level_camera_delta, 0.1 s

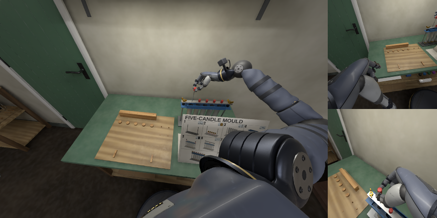R 181 374 511, -55 82 -15, -29 -2 96, 2, tips 17 34 124, 16 58 125, 7 45 63, -10 43 56, -22 42 51. L -480 360 13, 49 87 4, 9 0 -100, 72, tips 15 12 123, 16 -105 124, 6 -43 74, -10 -40 66, -22 -39 60. Base. Head -35 47. Camera 693, 0 73 68, 100 0 0

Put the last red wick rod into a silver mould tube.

R501544500500500500498t502510497i502491497m500499500r500499500l501499501 L500500500500500500499t500500500i500500500m500500500r500500500l500500500 B500500500
